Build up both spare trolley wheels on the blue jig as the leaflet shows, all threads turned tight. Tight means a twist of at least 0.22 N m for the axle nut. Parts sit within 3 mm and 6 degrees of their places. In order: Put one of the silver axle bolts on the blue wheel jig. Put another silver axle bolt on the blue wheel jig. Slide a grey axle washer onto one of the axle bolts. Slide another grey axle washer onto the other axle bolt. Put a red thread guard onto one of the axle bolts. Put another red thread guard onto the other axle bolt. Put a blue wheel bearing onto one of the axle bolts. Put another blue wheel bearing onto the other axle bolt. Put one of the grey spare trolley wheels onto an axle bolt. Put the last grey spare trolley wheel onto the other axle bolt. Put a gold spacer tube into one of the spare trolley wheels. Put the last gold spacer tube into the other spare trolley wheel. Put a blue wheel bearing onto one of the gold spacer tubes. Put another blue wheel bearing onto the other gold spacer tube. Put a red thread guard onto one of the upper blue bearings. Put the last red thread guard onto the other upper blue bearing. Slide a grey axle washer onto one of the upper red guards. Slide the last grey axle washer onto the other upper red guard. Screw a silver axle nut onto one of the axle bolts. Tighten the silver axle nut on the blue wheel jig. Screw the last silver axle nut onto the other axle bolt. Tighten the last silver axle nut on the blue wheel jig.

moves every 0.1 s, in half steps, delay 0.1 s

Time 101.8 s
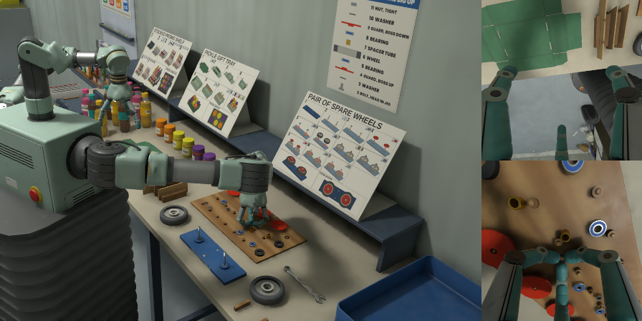C527 R515730576500600500409500542010t500488633i511506633m489507633e508645511 L391668650500600500584500446142t500582647i571459647m429459647e321614650

hold
hold
R498490498
R498484498
R498472498
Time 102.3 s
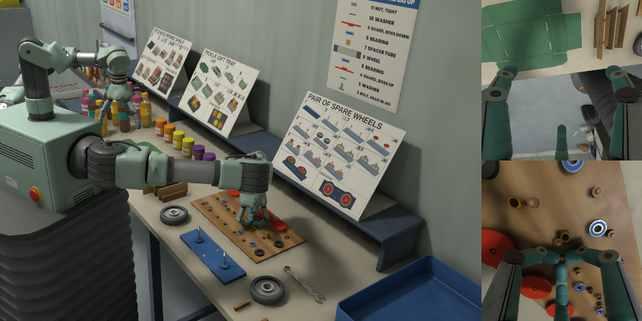C527 R515730576500600500409500542010t500487633i511506633m489506633e508645511 L391668650500600500584500446142t500582647i571459647m429459647e321614650

R496464499
R496448497
R493438491
R486432468
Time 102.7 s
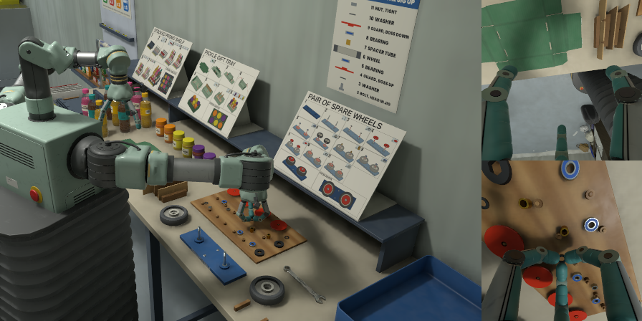C527 R515723576500600500409500542010t500487633i511506633m489506633e509642509 L391668650500600500584500446142t500582647i571459647m429459647e321614650

R474438440
R463458410
R457480396
R456494387
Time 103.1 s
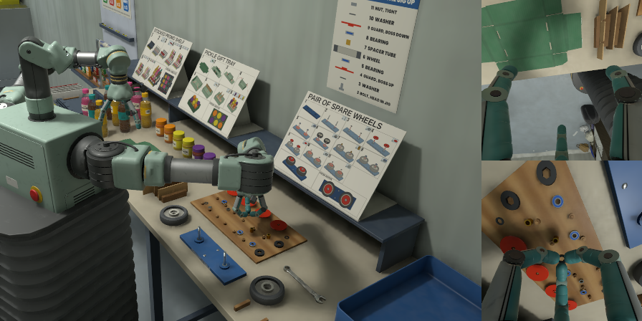C527 R511714565500600500409500542010t500487633i511506633m489506633e509637498 L391668650500600500584500446142t500582647i571459647m429459647e321614650

R456500387
R454500387
R454500387
R454498389
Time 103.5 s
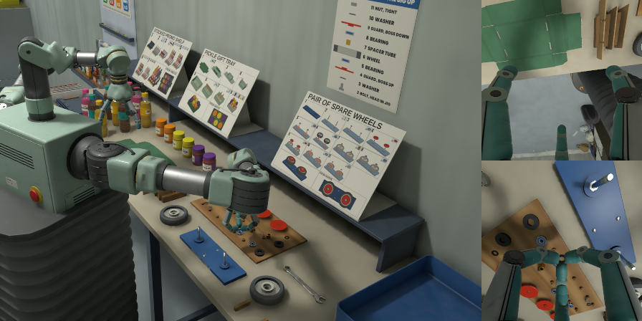C527 R503714544500600500409500542010t500487633i511506633m489506633e506638478 L391668650500600500584500446142t500582647i571459647m429459647e321614650

R456498393
R462498408
R468498423
R477498447500500500500
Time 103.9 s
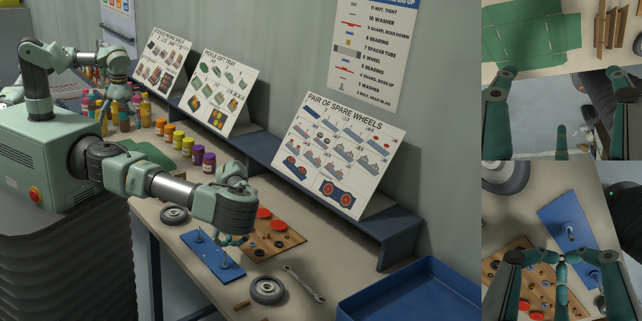C527 R496714526500600500409500542010t500487633i511506633m489506633e498638459 L391667650500600500584500446142t500582647i571459647m429459647e321614650

R484498466
R492498483
hold
hold
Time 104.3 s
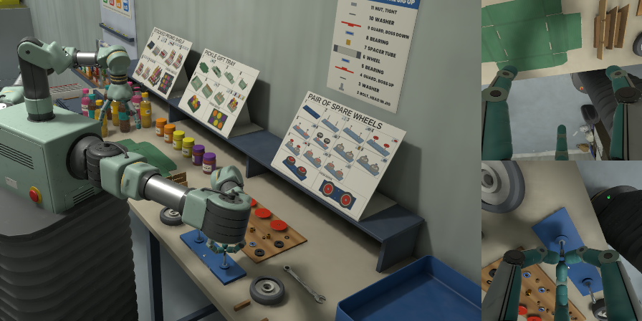C527 R493714520500600501409500542010t500487633i511506633m489506633e493638451 L391668650500600500584500446142t500582647i571459647m429459647e321614650

R496496499
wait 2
R498500500
R498502500
R498504500
R498504500
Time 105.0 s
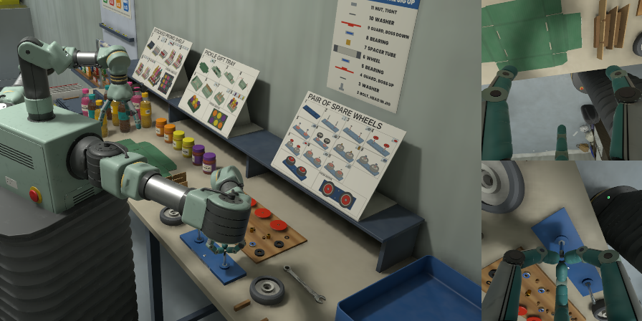C527 R493714520500600500409500542010t500487633i511506633m489506633e493638451 L391668650500600500584500446142t500582647i571459647m429459647e321614650

R496504499
R496504497
R496506499
R498510500
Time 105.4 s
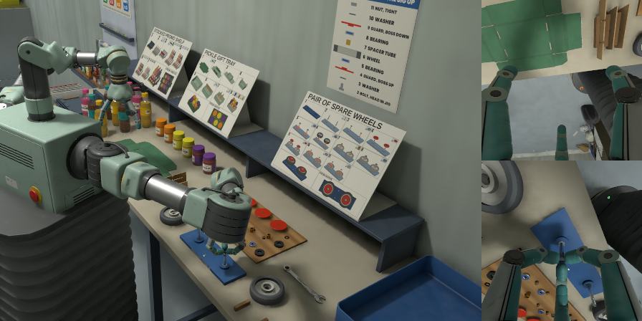C527 R493716520500600500409500542010t500487633i511506633m489506633e493638451 L391668650500600500584500446142t500582647i571459647m429459647e321614650

R498512500
R498512498
R498510500
R498510500
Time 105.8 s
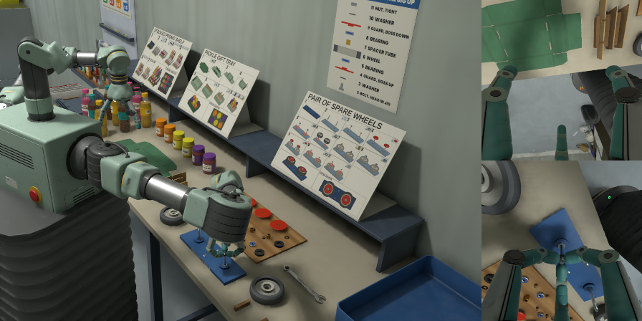C527 R493718520500600500409500542010t500487633i511506633m489506633e494638452 L391668650500600500584500446142t500582647i571459647m429459647e321614650

R496510499
R496510499
R496510499
R498510500
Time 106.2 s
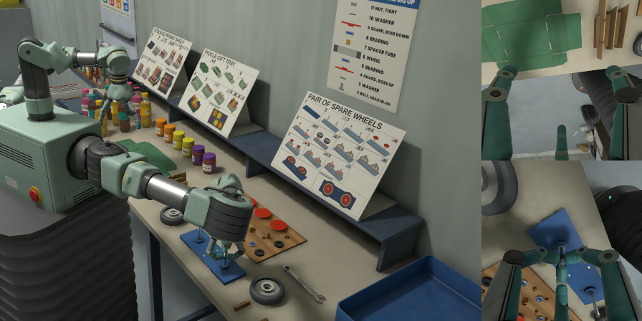C527 R493720520500600500409500542010t500487633i511506633m489506633e494639453 L391668650500600500584500446142t500582647i571459647m429459647e321614650

R498510498
R498510500
R498510500
R498510500
